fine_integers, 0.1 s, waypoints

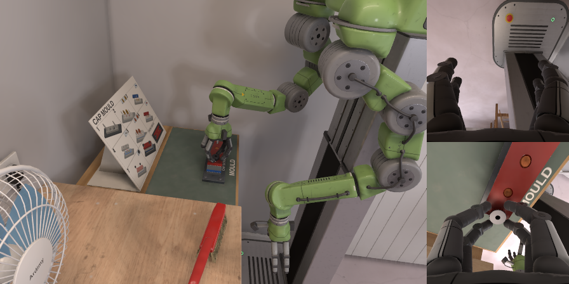R 340 -54 892, 0 -1 -100, -90 -44 0, 19, tips 18 -18 146, 18 18 147, -18 18 147, -18 -17 147. L 98 190 695, -17 0 -99, 0 -100 0, 126, tips 18 74 147, 18 -74 147, -18 -74 147, -18 74 147. Base. Camera 368 857 1520, -1 -85 -53, -99 -5 10
34027,-5433,89246,26568,-16661,7,1945,1818,-1764,14642,1842,1781,14662,-1842,1772,14665,-1842,-1743,14657,9768,18980,69536,-31278,13,2699,12610,1842,7400,14657,1842,-7407,14654,-1842,-7407,14654,-1842,7407,14654,0,0,0

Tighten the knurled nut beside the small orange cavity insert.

34030,-5416,89250,28792,-12427,14,1975,1822,-1747,14638,1842,1749,14652,-1842,1739,14655,-1842,-1732,14661,9751,19033,69527,-31277,13,2706,12610,1842,7401,14657,1842,-7408,14653,-1842,-7408,14653,-1842,7408,14653,-54,-6,-1
